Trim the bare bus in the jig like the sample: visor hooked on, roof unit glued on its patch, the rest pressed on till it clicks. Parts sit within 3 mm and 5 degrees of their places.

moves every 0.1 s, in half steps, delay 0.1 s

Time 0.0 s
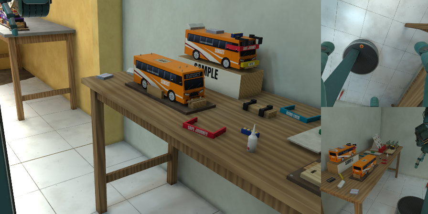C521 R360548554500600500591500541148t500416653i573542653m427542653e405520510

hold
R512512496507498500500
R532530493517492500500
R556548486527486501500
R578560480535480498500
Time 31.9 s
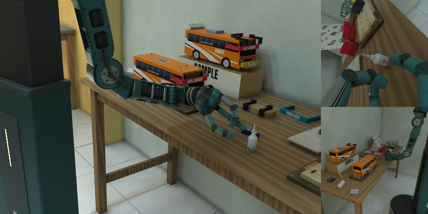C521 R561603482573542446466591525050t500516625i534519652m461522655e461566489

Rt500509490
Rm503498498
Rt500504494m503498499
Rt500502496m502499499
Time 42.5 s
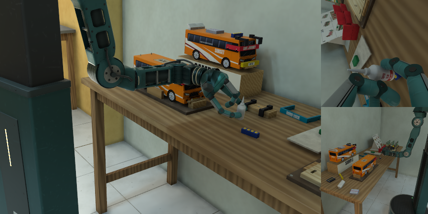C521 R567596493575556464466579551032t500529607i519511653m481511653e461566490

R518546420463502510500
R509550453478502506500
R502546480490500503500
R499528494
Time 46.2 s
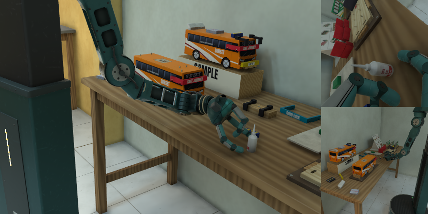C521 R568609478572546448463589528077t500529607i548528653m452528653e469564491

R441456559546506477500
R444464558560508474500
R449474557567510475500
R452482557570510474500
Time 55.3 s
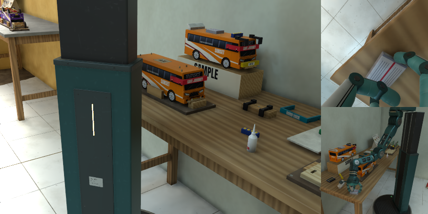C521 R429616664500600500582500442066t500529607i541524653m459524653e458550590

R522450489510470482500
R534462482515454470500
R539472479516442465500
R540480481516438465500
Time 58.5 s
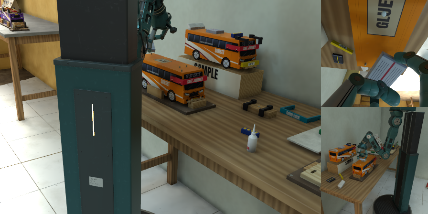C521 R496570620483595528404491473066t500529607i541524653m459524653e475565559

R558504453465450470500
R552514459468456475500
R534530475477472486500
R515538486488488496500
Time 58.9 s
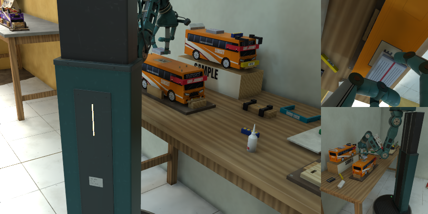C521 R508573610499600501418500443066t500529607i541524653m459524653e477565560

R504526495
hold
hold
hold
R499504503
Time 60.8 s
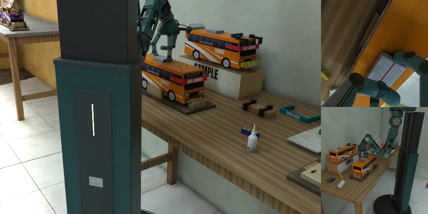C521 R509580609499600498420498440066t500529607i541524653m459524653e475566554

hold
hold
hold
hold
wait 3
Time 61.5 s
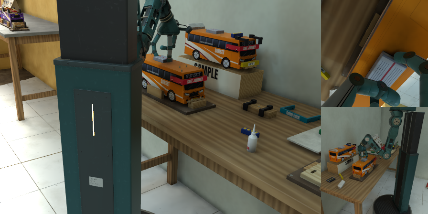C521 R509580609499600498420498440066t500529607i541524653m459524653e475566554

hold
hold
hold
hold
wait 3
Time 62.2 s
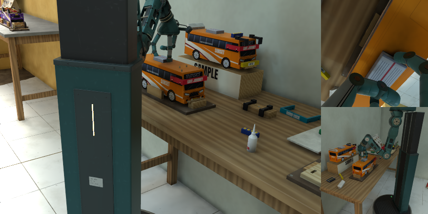C521 R509580609499600498420498440066t500529607i541524653m459524653e475566554

hold
hold
hold
hold
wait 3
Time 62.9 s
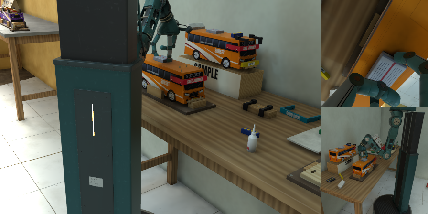C521 R509580609499600498420498440066t500529607i541524653m459524653e475566554

hold
hold
hold
hold
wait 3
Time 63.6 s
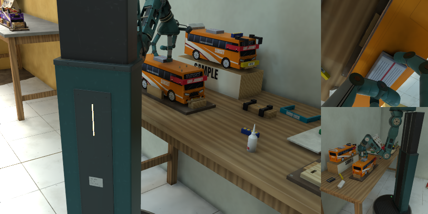C521 R509580609499600498420498440066t500529607i541524653m459524653e475566554

hold
hold
hold
hold
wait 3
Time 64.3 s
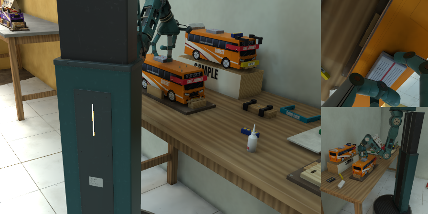C521 R509580609499600498420498440066t500529607i541524653m459524653e475566554

hold
hold
hold
hold
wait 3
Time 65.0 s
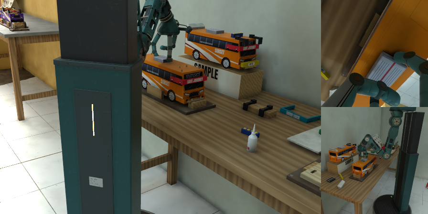C521 R509580609499600498420498440066t500529607i541524653m459524653e475566554

hold
hold
hold
hold
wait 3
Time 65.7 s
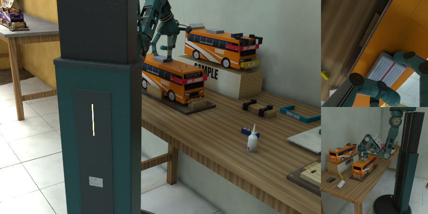C521 R509580609499600498420498440066t500529607i541524653m459524653e475566554

hold
hold
hold
hold
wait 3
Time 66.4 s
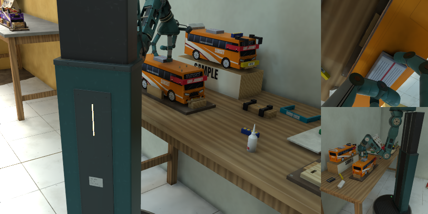C521 R509580609499600498420498440066t500529607i541524653m459524653e475566554

hold
hold
hold
hold
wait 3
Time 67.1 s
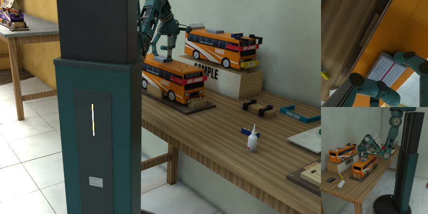C521 R509580609499600498420498440066t500529607i541524653m459524653e475566554

hold
hold
hold
hold
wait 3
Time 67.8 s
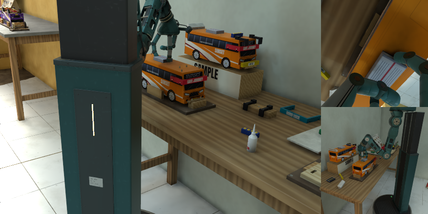C521 R509580609499600498420498440066t500529607i541524653m459524653e475566554

hold
hold
hold
hold
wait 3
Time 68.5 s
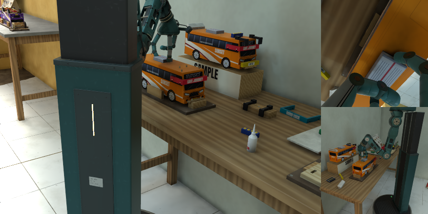C521 R509580609499600498420498440066t500529607i541524653m459524653e475566554

hold
hold
hold
hold
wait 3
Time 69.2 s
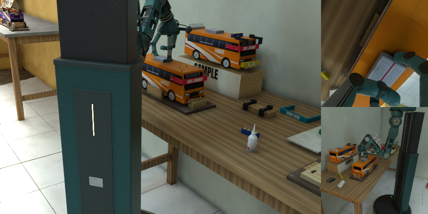C521 R509580609499600498420498440066t500529607i541524653m459524653e475566554

hold
hold
hold
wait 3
R500502500
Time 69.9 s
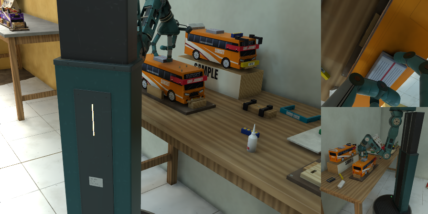C521 R509580609499600498420498440066t500529607i541524653m459524653e475566554

R500500500
R500496500
R498494501
R498494501
R500492500
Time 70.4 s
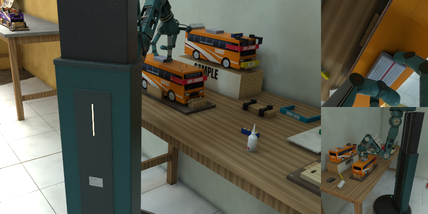C521 R509580610499600498420498440066t500529607i541524653m459524653e475566555

hold
hold
hold
hold
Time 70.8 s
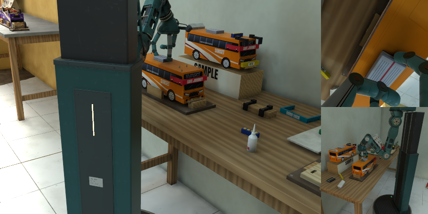C521 R509579610499600499420498440066t500529607i541524653m459524653e475566555

Ri510506500m490506500
hold
Ri510506500m490506500
Ri506503499m494503499
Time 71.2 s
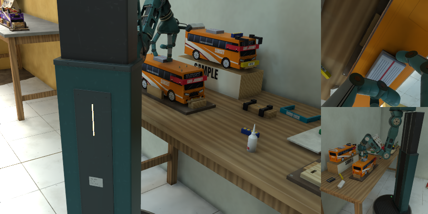C521 R509579610499600499420499440076t500529607i547527654m453527654e476566555

R500502500i501501499m499501499
Ri499499499m501499499
hold
hold
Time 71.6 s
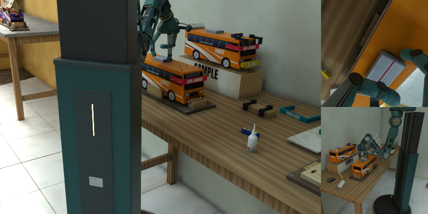C521 R509579610499600498420498440082t500529607i551530653m449529653e476566555

Rt500500499
hold
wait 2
R500480500499500498500t500500501
R501460502
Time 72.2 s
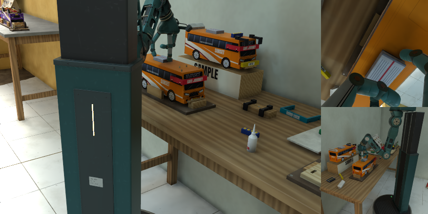C521 R509579610499600498420498440080t500529606i550529653m450529652e476566555

R503454517501506497500
R507462531501512497500
R507474535501514497500
R507486531502512499500
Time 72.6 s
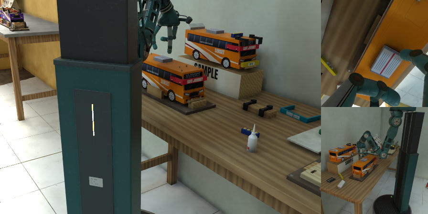C521 R510570613501600499418500443080t500529607i550529653m450529652e479563564

R504494519503508501500
hold
R500498500
hold
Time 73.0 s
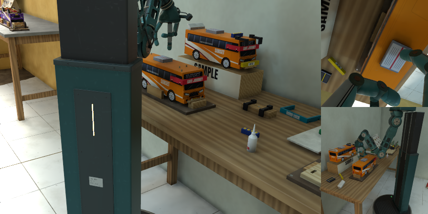C521 R511569617501600500414501449080t500529607i550529653m450529652e480562569

B501500501
B508500511
B519500528
Rt500500499 B528501537
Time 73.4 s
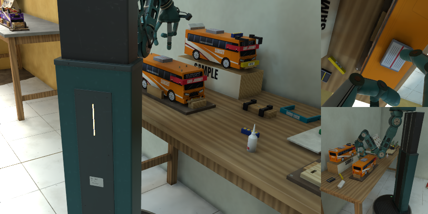C521 R509568619501600500415501447080t500529607i550529653m450529652e479562570

Rt500500499 B532501537
Rt500500501 B528500531
Rt500500501 B518499517
hold
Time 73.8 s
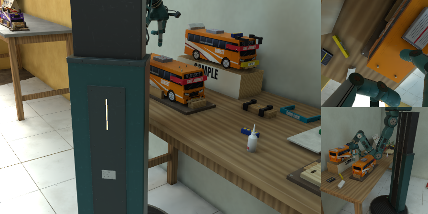C521 R498569638501600500423501436080t500530606i550529653m450529652e475562584

R501494487502500499500
hold
Rt500500499
hold
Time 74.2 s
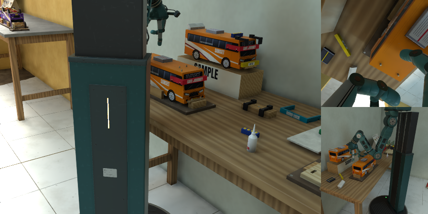C521 R498568637501600500423501436080t500530607i550529653m450529652e475562585

hold
hold
Rt500500501
hold
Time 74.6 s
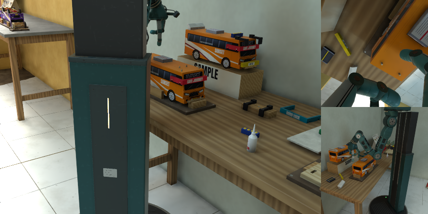C521 R497569639501600500424501436080t500529606i550529653m450529652e475562585

hold
Rt500493514i490494500m510494500 B500500500
Rt500493515i492495500m508495500
Rt500492515i492496501m507496501
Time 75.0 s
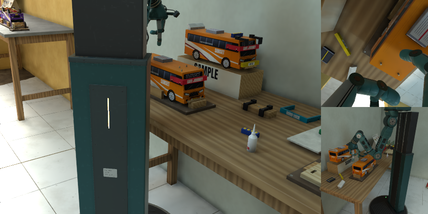C521 R497568638501600500424501435076t500528610i548528653m452528652e474562585

Rt500495510i494496501m506497501
Rt500497505i494496501m506497501
Rt500499499i493496500m507496500
Rt500499499i493496500m507496500
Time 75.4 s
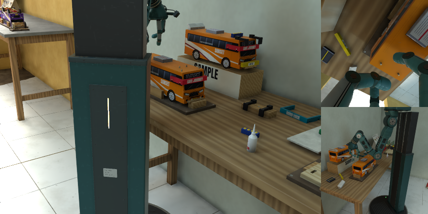C521 R497568638501600500424501435056t500520627i539522654m461522653e474562585

Rt500500499i493496500m507496500
Rt500500499i493496500m507496500
Rt500500498i493496500m507496500
Rt500499499i493496499m507496499
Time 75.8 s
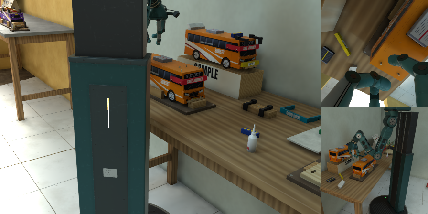C521 R497568638501600500424501436043t500519625i530518654m469518653e474562585

Ri494496499m506496499
R501502504500502500500t500499499
R506516521498510501500
R511534543496522501500t500500498
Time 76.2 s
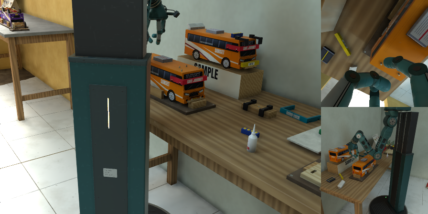C521 R497569639501600500423501436032t500519624i523513653m477513653e474562586

R517552569496534500500t500501498
R524566585497544499500t500501497
R522580592500550500500
R519588589502550499500
